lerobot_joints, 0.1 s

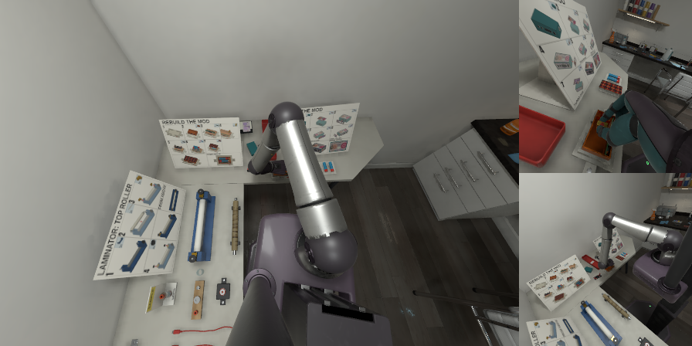R joints -25 78 13 93 90 -63 17, 508 121 893, 41 -7 -91, 17 -97 15, 0, tips 16 35 124, 17 55 126, 7 45 63, -10 43 56, -22 42 51. Torso joints 905. Base. Camera 5 165 1770, 45 7 -89, 16 -99 0
{"j1.pos": -24.8, "j2.pos": 77.6, "j3.pos": 13.3, "j4.pos": 92.5, "j5.pos": 89.8, "j6.pos": -62.9, "j7.pos": 17.0, "grip.pos": 0, "thumb_x.pos": 16.2, "thumb_y.pos": 34.7, "thumb_z.pos": 124.1, "index_x.pos": 17.2, "index_y.pos": 54.6, "index_z.pos": 125.9, "middle_x.pos": 6.6, "middle_y.pos": 44.7, "middle_z.pos": 62.6, "ring_x.pos": -10.1, "ring_y.pos": 42.7, "ring_z.pos": 56.0, "little_x.pos": -21.9, "little_y.pos": 41.6, "little_z.pos": 50.6, "t1.pos": 905.0, "forward.pos": 0.0, "left.pos": 0.0, "turn_left.pos": 0.0}

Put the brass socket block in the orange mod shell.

{"j1.pos": -21.4, "j2.pos": 78.6, "j3.pos": 11.2, "j4.pos": 91.8, "j5.pos": 91.1, "j6.pos": -61.4, "j7.pos": 16.8, "grip.pos": 0, "thumb_x.pos": 18.2, "thumb_y.pos": 45.9, "thumb_z.pos": 120.9, "index_x.pos": 18.6, "index_y.pos": 42.8, "index_z.pos": 121.7, "middle_x.pos": 6.5, "middle_y.pos": 44.7, "middle_z.pos": 62.5, "ring_x.pos": -10.2, "ring_y.pos": 42.9, "ring_z.pos": 55.9, "little_x.pos": -21.5, "little_y.pos": 41.7, "little_z.pos": 50.5, "t1.pos": 905.5, "forward.pos": 0.2, "left.pos": 0.0, "turn_left.pos": 0.0}
